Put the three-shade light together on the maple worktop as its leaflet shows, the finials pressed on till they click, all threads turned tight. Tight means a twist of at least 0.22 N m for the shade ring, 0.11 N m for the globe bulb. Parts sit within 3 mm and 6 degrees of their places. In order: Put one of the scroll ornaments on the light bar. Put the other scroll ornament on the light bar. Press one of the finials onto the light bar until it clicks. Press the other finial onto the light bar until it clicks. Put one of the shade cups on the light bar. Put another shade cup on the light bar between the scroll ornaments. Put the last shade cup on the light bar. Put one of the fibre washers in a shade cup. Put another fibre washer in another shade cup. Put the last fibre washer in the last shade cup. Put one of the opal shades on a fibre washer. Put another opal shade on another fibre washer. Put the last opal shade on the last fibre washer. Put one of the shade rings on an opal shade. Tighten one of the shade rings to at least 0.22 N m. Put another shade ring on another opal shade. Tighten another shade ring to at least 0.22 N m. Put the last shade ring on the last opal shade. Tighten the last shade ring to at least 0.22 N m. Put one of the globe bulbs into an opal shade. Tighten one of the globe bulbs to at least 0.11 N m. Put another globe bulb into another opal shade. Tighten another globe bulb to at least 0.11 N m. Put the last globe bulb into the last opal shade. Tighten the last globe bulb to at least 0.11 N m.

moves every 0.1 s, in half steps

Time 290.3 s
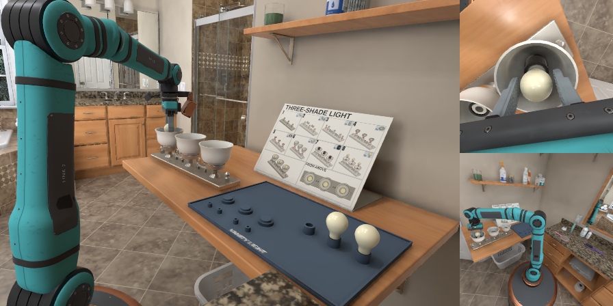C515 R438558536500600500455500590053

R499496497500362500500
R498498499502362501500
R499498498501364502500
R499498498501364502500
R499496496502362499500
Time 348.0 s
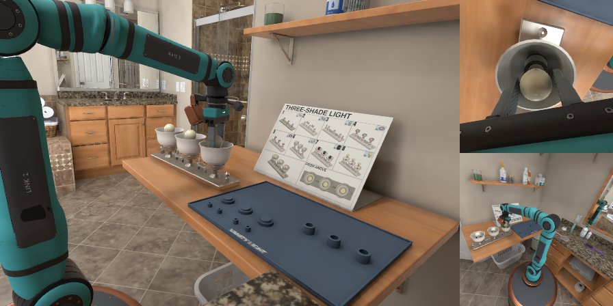C515 R489557481500600500472500404052

R499498498500362500500
R498498498500370500500
R498498498500410500500
R498498499500462500494
R498498499500522500500
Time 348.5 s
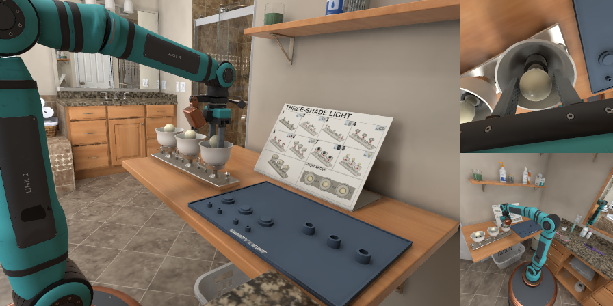C515 R489557481500600500550500413049

R498496499500566500494
R499498497500602500494
R499498497500624500500
R498498498500634500494
R500498498500638500500
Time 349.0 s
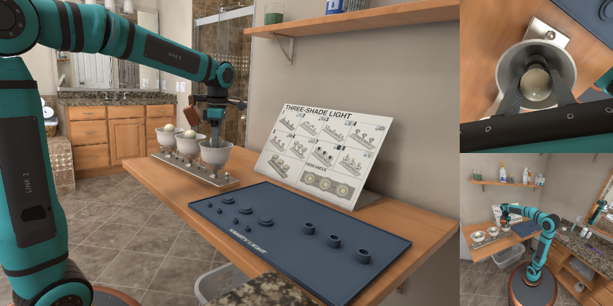C515 R489557481500600500480500402044

R500498498500638500500
R499498498500638500500
R499498498500638500500
R500498497500638500500
R499498497500638500500
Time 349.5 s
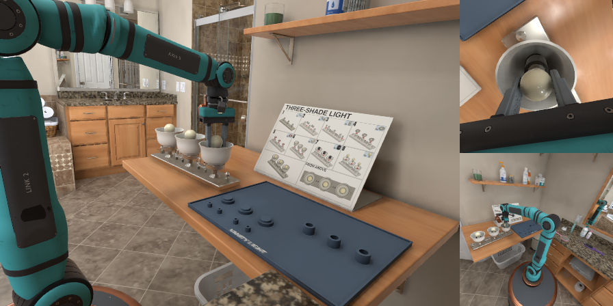C515 R489557481500600500405500468044

R499498497500638500500
R498498498500640500500
R500498498500640500500
R499498498500638500500
R499498498500638500500
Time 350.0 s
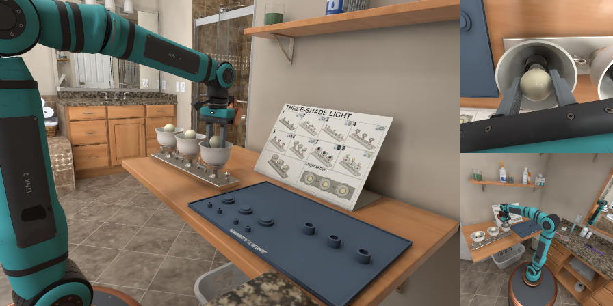C515 R489557481500600500425500566044

R499498498500638500500
R500498497500638500500
R499498497500638500500
R498498498500638500500
R500498498500638500500
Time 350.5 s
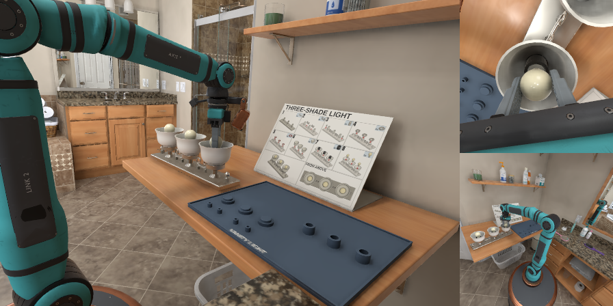C515 R489557481500600500519500598044

R500498498500638500500
R499498498500640500500
R499498498499640498500
R500498497499638499500
R499498497500638500500
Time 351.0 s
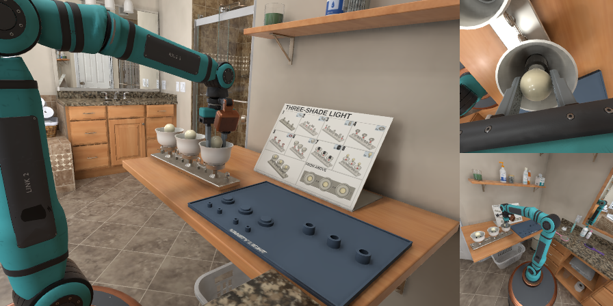C515 R489557481500600500595500532044

R499498497500638500500
R498498498500632500500
R500498498500592500500
R499498498500548500500
hold
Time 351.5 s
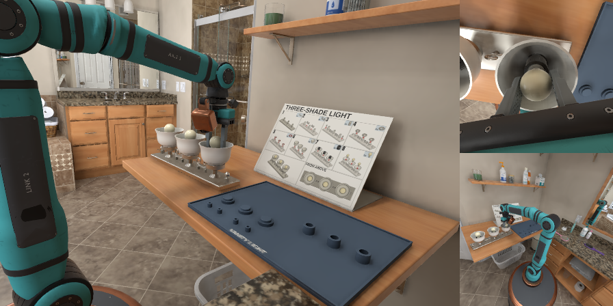C515 R489557481500600500588500453044

hold
hold
R499496498500464500510
R499496498500428500509
R499496498500392500500
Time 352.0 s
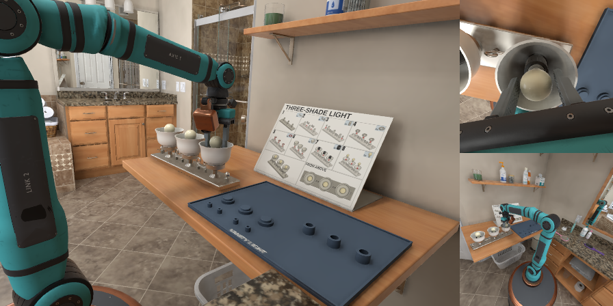C515 R489557481500600500595500468053

R499498498500374500500
R498498498500364500500
R498498498502362498500
R499498498502362499500
R499498497501362498500
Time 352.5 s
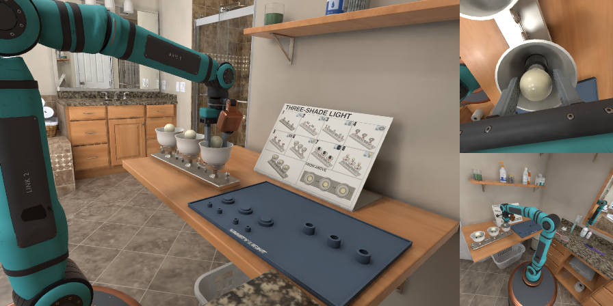C515 R489557481500600500579500562053

R498498499500362500500
R499498498500362500500
R498498496500362500500
R499496496502362499500
R498496498502362500500
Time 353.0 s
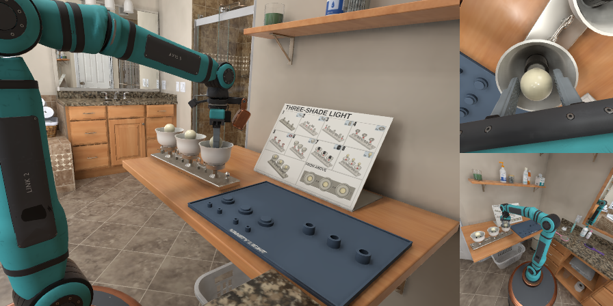C515 R489557481500600500486500599053

R498496498500362500500
R498498499500362500500
R498498499500362500500
R499498499501362499500
R499498498502362499500
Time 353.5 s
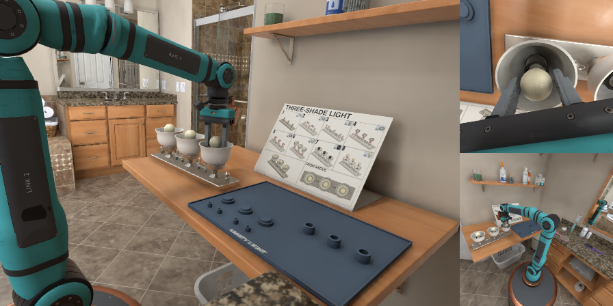C515 R489557481500600500412500547053

R498498496500362500500
R500498498500362500500
R498498498500360502500
R499498498500360502500
R499498497500362500500
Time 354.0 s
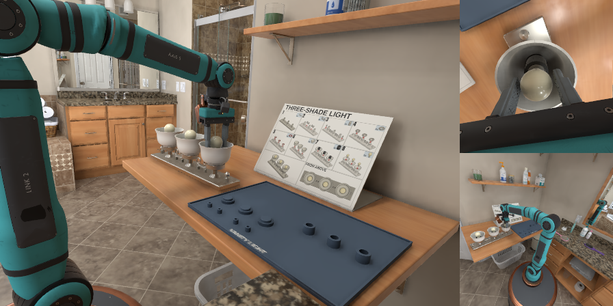C515 R489557481500600500421500438053

R498498499500362500500
R499496498500362500500
R499498498500362500500
R499498498500362500500
R498498498500370500500
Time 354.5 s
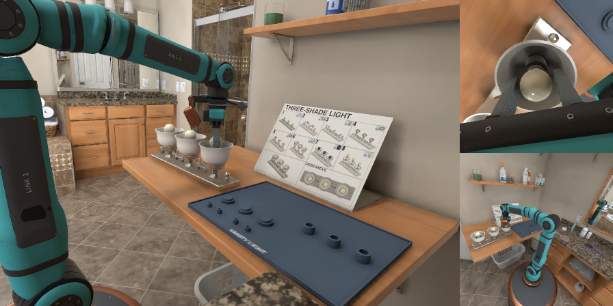C515 R489557481500600500514500401053

R498498498500410500500
R498498499500462500494
R498498499500522500500
R498498499500566500494
R499498497500602500500
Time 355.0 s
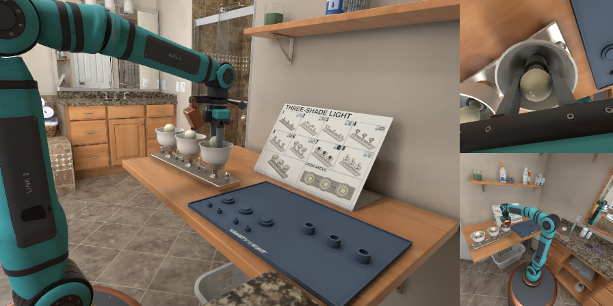C515 R489557481500600500536500407044

R499498497500624500494
R498498498500634500500
R498498498500638500494
R500498498500638500500
R499498498500638500500
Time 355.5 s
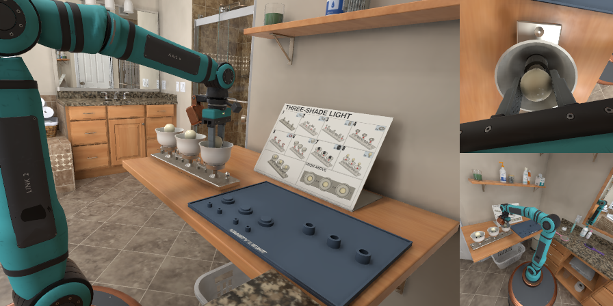C515 R489557481500600500451500413043

R499498498500638500500
R499498499500638500500
R499498497500638500500
R499498497500638500500
R498498498500640500500
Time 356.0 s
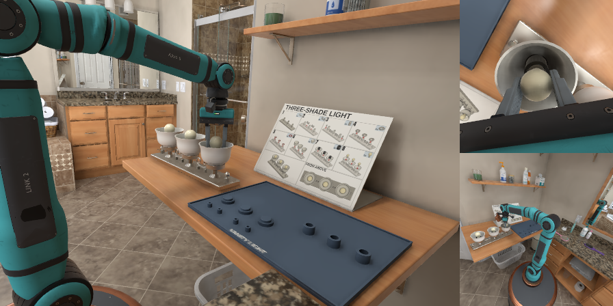C515 R489558481500600500400500509043

R500498498500640500500
R499498498500638500500
R499498498500638500500
R499498498500638500500
R500498497500638500500
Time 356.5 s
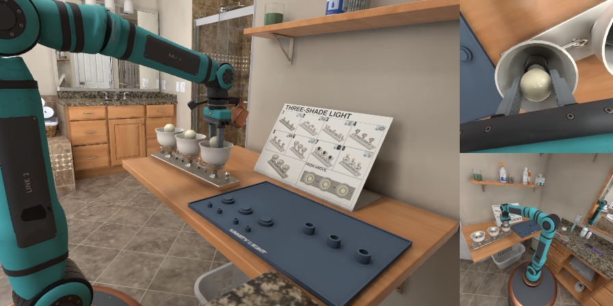C515 R489558481500600500458500591043

R499498497500638500500
R500498498500638500500
R500498498500640500500
R500498498500638500500
R499498498500638500500
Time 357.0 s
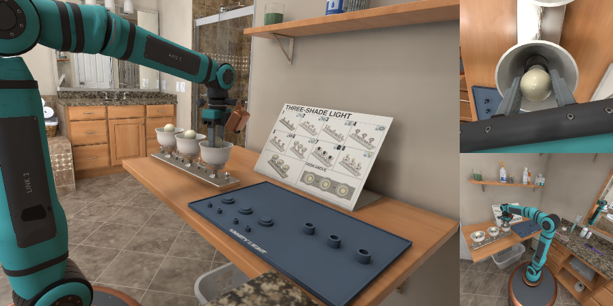C515 R489558481500600500558500582043

R500498497500638500500
R500498497500638500500
R499498497500638500500
R499498497500638500500
R500498498500632500500
